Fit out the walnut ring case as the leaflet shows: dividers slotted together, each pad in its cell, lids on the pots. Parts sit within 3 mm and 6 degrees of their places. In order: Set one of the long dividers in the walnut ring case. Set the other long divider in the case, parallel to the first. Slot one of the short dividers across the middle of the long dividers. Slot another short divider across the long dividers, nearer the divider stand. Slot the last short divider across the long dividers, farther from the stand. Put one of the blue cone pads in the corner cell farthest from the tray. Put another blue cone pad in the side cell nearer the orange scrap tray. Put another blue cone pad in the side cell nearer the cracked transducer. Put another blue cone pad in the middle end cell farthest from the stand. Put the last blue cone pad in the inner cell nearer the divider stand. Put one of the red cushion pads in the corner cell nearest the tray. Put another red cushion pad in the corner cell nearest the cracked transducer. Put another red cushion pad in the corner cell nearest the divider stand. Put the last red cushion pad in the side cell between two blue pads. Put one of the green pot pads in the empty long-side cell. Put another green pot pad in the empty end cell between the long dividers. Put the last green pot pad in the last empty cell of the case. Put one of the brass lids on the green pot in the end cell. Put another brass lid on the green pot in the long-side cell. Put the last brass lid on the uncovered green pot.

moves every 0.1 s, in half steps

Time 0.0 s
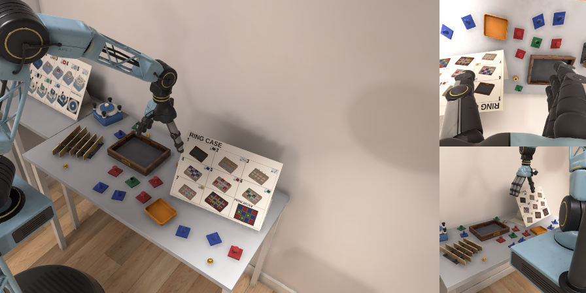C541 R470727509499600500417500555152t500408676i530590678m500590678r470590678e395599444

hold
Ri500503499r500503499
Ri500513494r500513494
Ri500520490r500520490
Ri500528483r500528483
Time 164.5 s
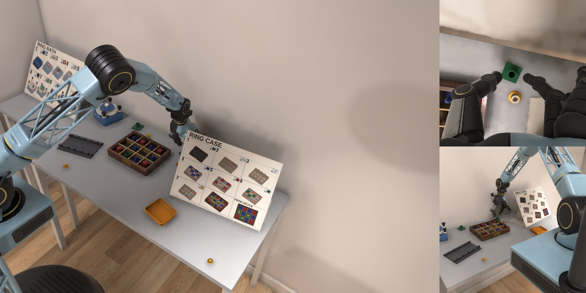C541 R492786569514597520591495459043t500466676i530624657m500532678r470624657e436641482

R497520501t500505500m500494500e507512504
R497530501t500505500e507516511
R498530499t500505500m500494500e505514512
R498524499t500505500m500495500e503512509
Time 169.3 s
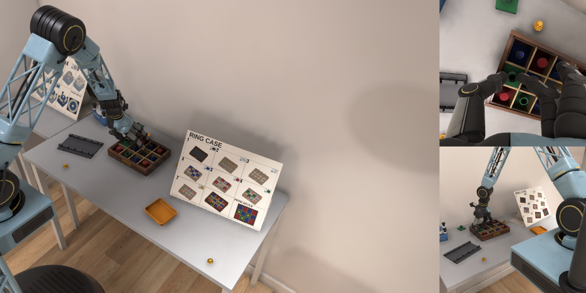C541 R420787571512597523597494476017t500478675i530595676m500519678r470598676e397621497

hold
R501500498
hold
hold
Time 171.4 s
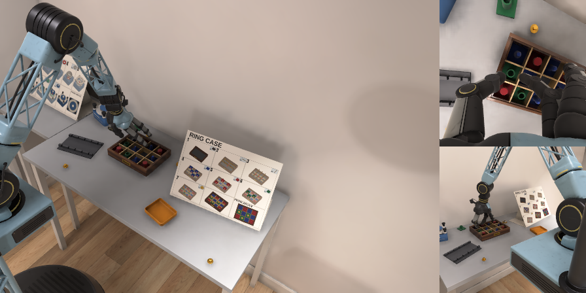C541 R421781571512597523597493476027t500474676i530606671m500524679r470609670e397617491

R500474500i500514489r500509492
Ri500511492r500509492
Ri500507495r500509492
Ri500503497r500509492
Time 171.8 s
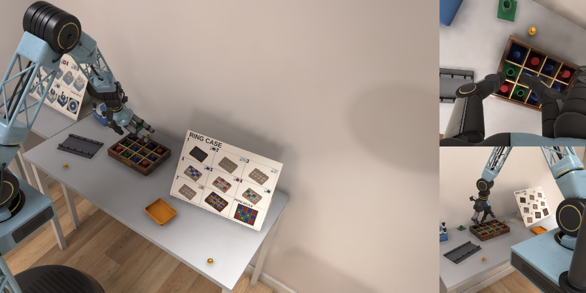C541 R421776571512597523597494476027t500474676i530624658m500524679r470620662e397616489

Rr500505496
Ri500501499r500504496
Ri500503497r500502498
R499500502i500503497
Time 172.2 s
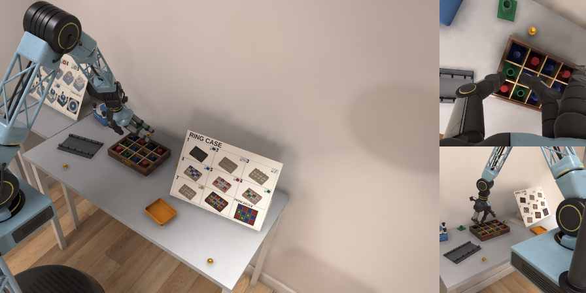C541 R421776571512597523597494476027t500474676i530621661m500524679r470624658e397616489

Ri500505496
Ri500503497
hold
Ri500504496
hold
R499490502500494500500t500497500i500505496m500503499
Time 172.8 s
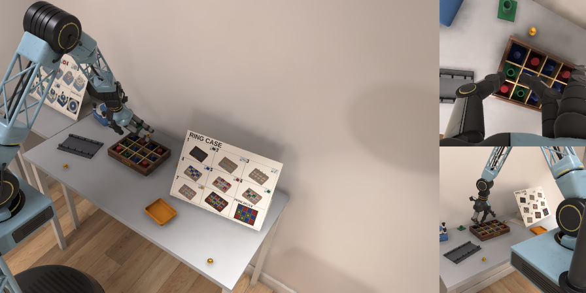C541 R421776571512597523597494476027t500474676i530620661m500524679r470625657e397616489

R501472504500482500500t500494500i500505496m500507499
R503460509497468501500t500492500m500508499e550498453
R506460514496454501500i500501499m500506500e570510450
R508468521494444500500i500501499e578522457
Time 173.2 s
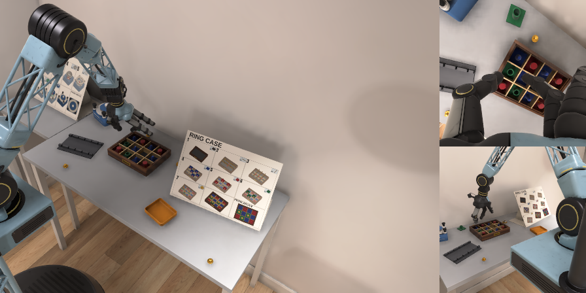C541 R421770573507597523600493496041t500467676i530624658m500531678r470625657e405616482

R506474529494438500500e577532467
R505478531494436500500e576540477
R505484533494434500500i500502498e571544486
R506486533494434498500e566548495
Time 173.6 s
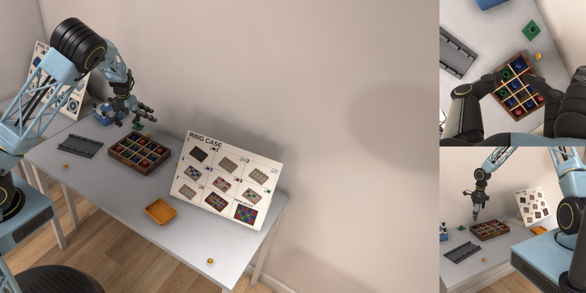C541 R422765579498598520591494540043t500466676i530623658m500532678r470625657e419623477

R506490533495434496500e560550504
R505492533495434496500e552550508
R505496531495434496500e546550514
R505498533495434494500i500503497e538550518
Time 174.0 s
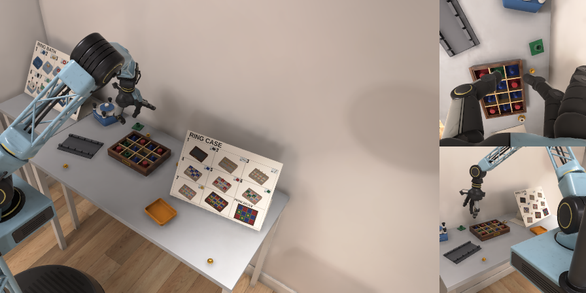C541 R422764586492599514563494577043t500465676i530623659m500532678r470625657e430633479

R505498533498436493500e533548521
R503498532498436493500e528548523
R503500530498434493500
R504504528498434493500
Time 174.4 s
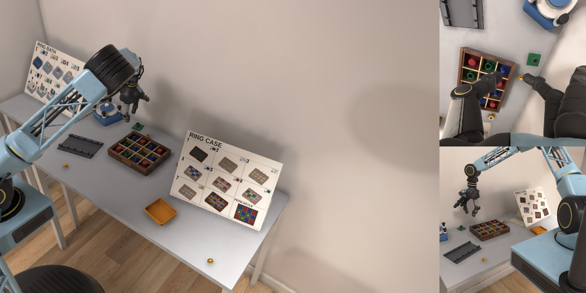C541 R423764592492599508522494597043t500465676i530622659m500532678r470625657e436642483

R503504530500434494500
R501504530500434492500e515542526
R501506530500434492500
R504508528502434492500
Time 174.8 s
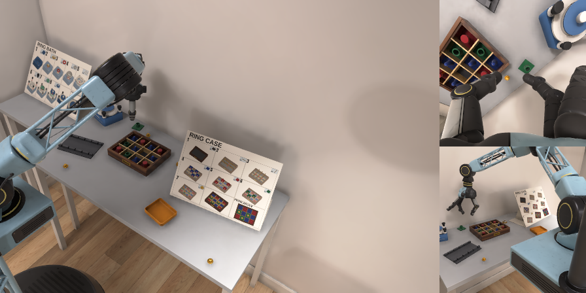C541 R424765598494600504475494597043t500465676i530622659m500532678r470625657e439651488

R504508528502434492500
R504510526504436493500e514538517
R500514527504436495500
R504516526504434495500
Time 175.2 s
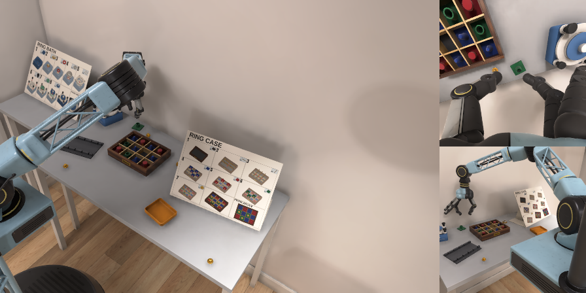C541 R425767603496600504435494575043t500465676i530622659m500532678r470625657e442659492

R502518526506434495500
R503520524506434494500e514538510
R504522520508434496500e517542507
R504524520508434496500e517542505
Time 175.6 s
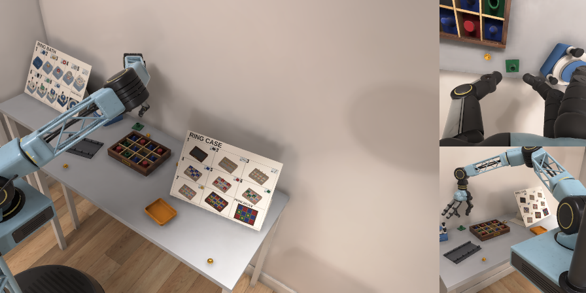C541 R425771608496600506407494537043t500465676i530622659m500532678r470625657e444667495

R505528518507436498500e517544505
R503532518507434498500e517548505
R502536515506434500500e518552503
R502538513508436500500e518552502
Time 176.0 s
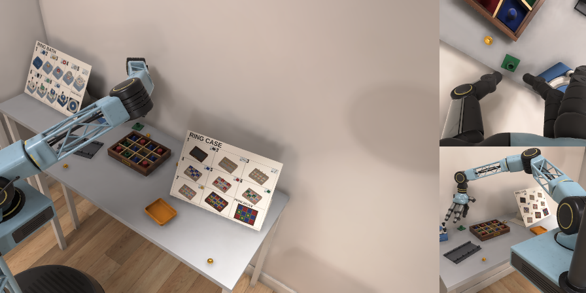C541 R426777612494599508401494491043t500465676i530622659m500532678r470625657e447677497

R501540509506442500500e516550501
R503540505506452500500
R499532504504470501500
R501524503502488501500
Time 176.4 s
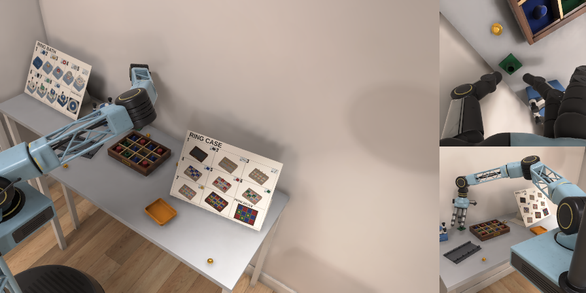C541 R426785614490599509409494459043t500465676i530622659m500532678r470625657e450685497

R500512500
hold
hold
hold
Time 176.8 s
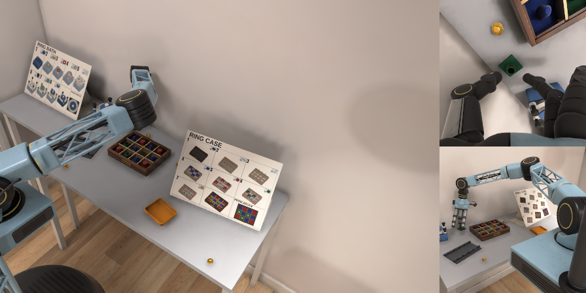C541 R426786614490599509410495458043t500465676i530622659m500532678r470625657e450686497

R499510502i500502498
R501522503t500504500m500496500
R503532503t500505500
R503532503m500495500
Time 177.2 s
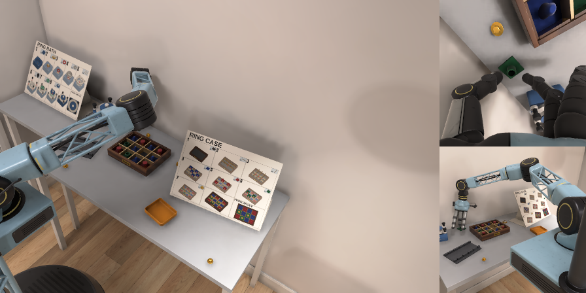C541 R426789614490599509409494458040t500467676i530622660m500530678r470625657e450688498

R501526503t500505500m500496500
R500518500t500504500m500496500
R500508500t500504500m500496500
Rt500504500m500496500
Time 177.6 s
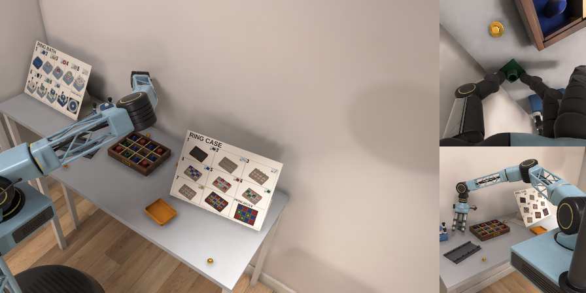C541 R426794614490599509409495458028t500473676i530621660m500524678r470625657e450690499

R500500500500502500500t500504500m500496500
Rt500504500m500496500
Rt500504500m500496500
Rt500504500m500496500
Rt500501500m500498499
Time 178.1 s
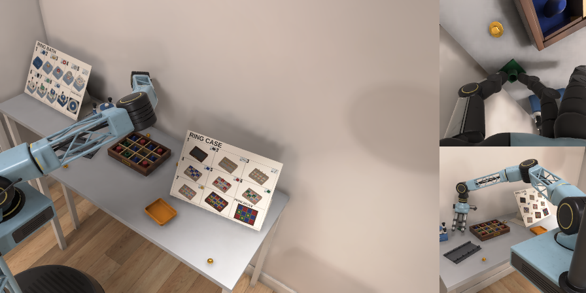C541 R426794614490599509409495459019t500478676i530621660m500520678r470625657e450690499

Rt500504498i500501499m500493497r500496504
Rt500507497i500497503m500488495r500493506
R501488498i500493506m500487495r500493506e503500497
R501466498t500508498i500492506r500492506e502488492
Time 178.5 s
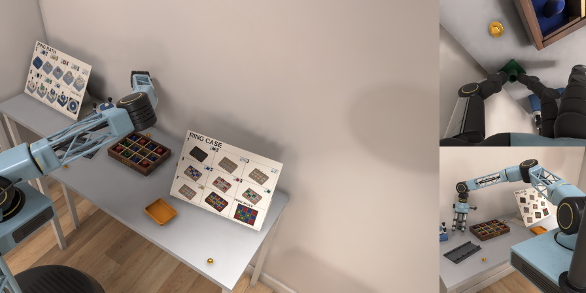C541 R426793614490599509409495459018t500478675i530618663m500519677r470619662e450690499

R504444487502512501500i500492506m500488496r500492506e507464477
R507432471504534501500i500493505r500492506e511438457
R513434452506552502500i500494504r500492505e515424438
R517446438506560502500r500492505e514420427
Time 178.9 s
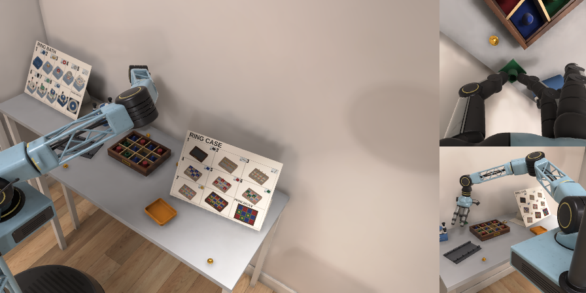C541 R428780607493599514402495483017t500479676i530608670m500519677r470608669e452679491

R519462431506564502500t500507497i500497502r500492505e510422426
R518472428506564502500i500497502r500492504
R518480428506564502500
R517486432504564499500
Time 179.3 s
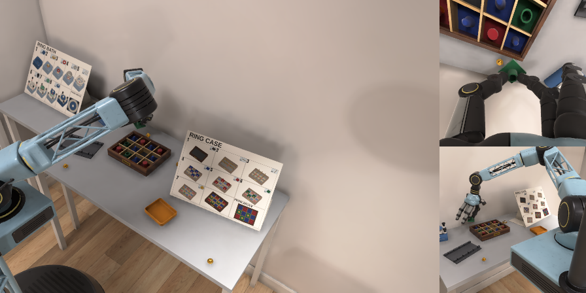C541 R432775593500598521404495527017t500479675i530605672m500519677r470599674e453662476

R519490433504564499500r500495502e475422459
R517494432505564497500e471428464
R519498431505566497500
R517500430503566497500
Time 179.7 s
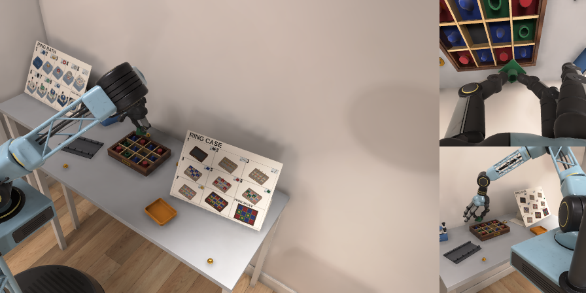C541 R436774580512597521426495567017t500479675i530605672m500519677r470595676e447647469

R517502430503564497500e456434486
R519506426504564495500e457444491
R520514422502562494500e464454495
R518520428501556496500
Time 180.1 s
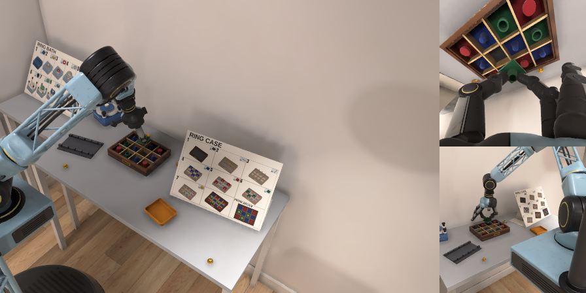C541 R440775564524596516461495592017t500479675i530605672m500519677r470595676e438635466

R516526442501542498500
R512530462499524497500
R504526480498510499500
R502514494
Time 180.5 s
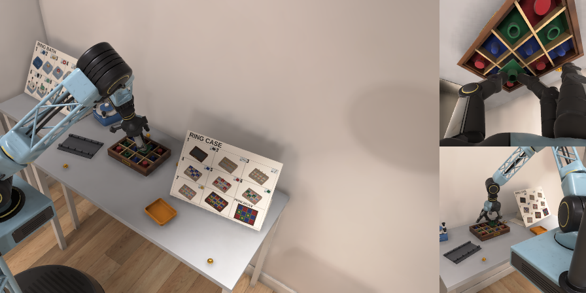C541 R442781557527596512476495597017t500479675i530605672m500519677r470595676e436633468

hold
hold
hold
R497512501498498499500
R494524498497498501500
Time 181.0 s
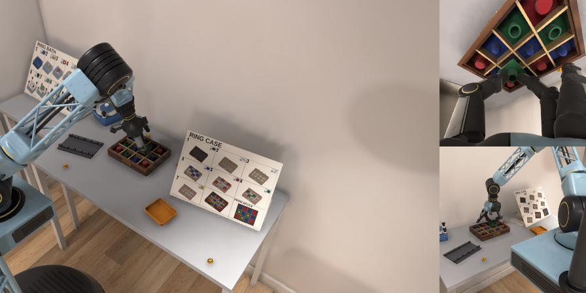C541 R443781557527596511476495597017t500479675i530605672m500519677r470595676e436634468

R490522499
R488510498499500502500
R490506497498500506500
R498510499496500511500
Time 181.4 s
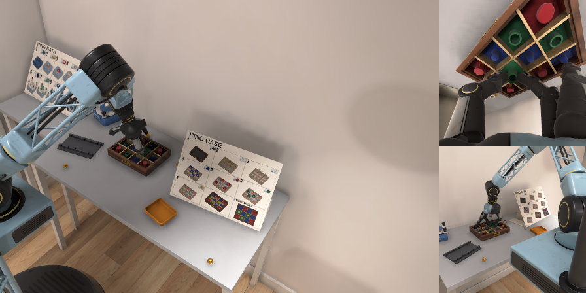C541 R440785557525596510475496597017t500478675i530605672m500519677r470595676e437635470

R506514500497500518500
R508516502496500520500
R510512503497500518500
R510510503497500516500
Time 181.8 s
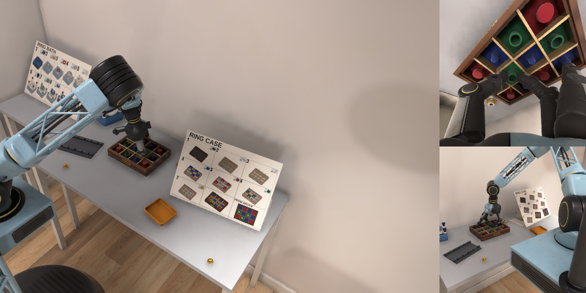C541 R441787557515599508476496597017t500478675i530605672m500519677r470595676e444642466

hold
R504502499
R500500500
hold
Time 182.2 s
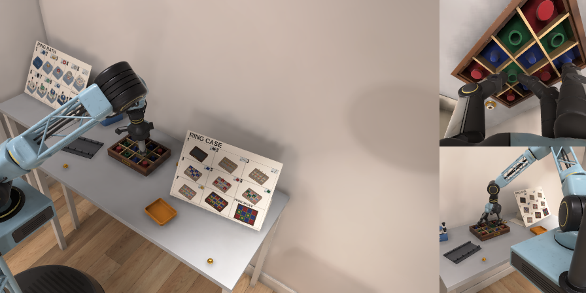C541 R442788557510599507476495597017t500478675i530605672m500519677r470595676e447644465

hold
R500500500t500504499m500494499
R500502500t500499500m500499500
Rm500501500
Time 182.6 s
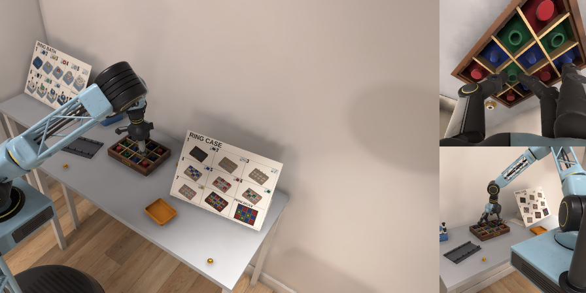C541 R442788557510599507476495597019t500478675i530605672m500520678r470595676e447644465

R500500500t500499500
Rt500499500m500500499
R500496500t500498500m500501499
R500490500t500497500e502500492
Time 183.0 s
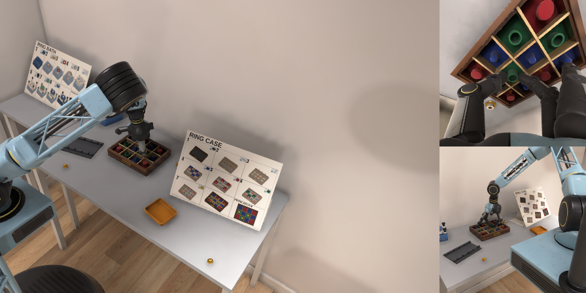C541 R442788557510599507476495597021t500477675i530605672m500521678r470595676e446644465

R500482500m500501500
R499472497i500507495m500501500r500511494
R498462499i500510493m500502501r500517491
R500456500i500511492r500517490
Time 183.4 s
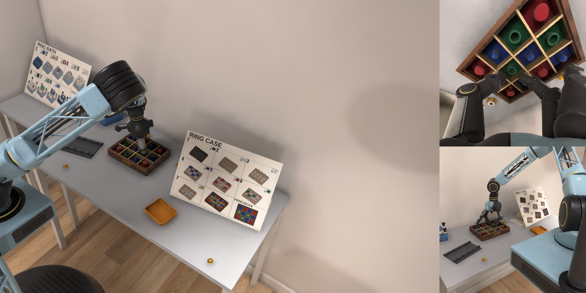C541 R442784557510599507476495597024t500475676i530607670m500522677r470600673e445642462

R502460501i500512491r500515490
R500476500i500511491r500513490
Rr500510492
Rr500507495
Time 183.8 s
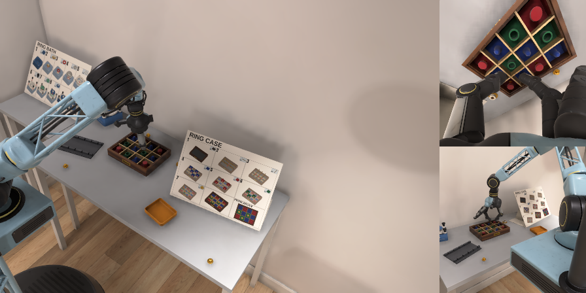C541 R442778557510599507476495597026t500474675i530622660m500523678r470621660e444639460

Ri500504497
Ri500504496
R500490506500498500500t500497500i500503497m500503500
R500472519499494502500i500501499e503504497
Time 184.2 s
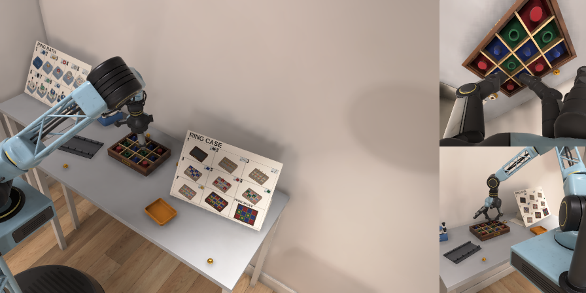C541 R442777558510599507476495597027t500474676i530624657m500524678r470624657e444639461

R500460546499486504500e510516507
R501466578498476506500e518538529
R500482607498466506500e525562556
R501500620496458507500e527584575
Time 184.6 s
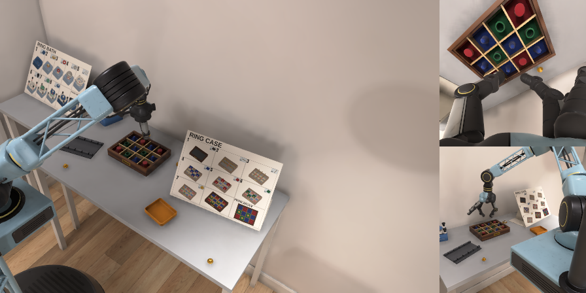C541 R442771569506600507464495593031t500472676i530625657m500526678r470624657e447646466

R501518620496456507500e523594587
R501542613498456508500e518602591
R499560592498462506500e511596581
R500570561499470504500e506582561
